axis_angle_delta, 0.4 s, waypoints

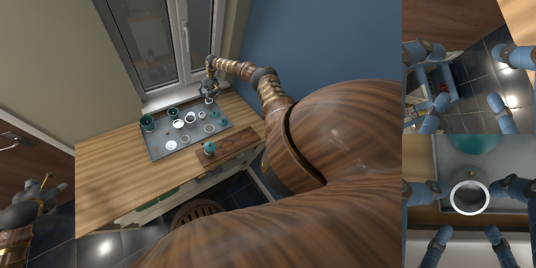R 820 -506 111, -1 0 -100, 70 72 0, 80, tips 0 -50 179, 49 0 179, 0 50 179, -49 0 179. L 561 578 154, 59 40 -71, 28 -92 -29, 90, tips 0 55 179, 54 0 179, 0 -55 179, -54 0 179. Base. Head -29 57. Camera 99 -33 858, 48 -26 -84, -48 -88 0

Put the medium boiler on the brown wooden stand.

right position: -0.2 0.2 -4.3; rotation: -0.70 -0.71 -0.05 0.5; gripper: 8.0; thumb: 0.0 0.0 0.0; index: 0.0 0.0 0.0; middle: 0.0 0.0 0.0; ring: 0.0 0.0 0.0
left position: 0.0 0.0 0.0; gripper: 9.0; index: 0.0 0.0 0.0; middle: 0.0 0.0 0.0; ring: 0.0 0.0 0.0
base: 0.0 0.0 0.0
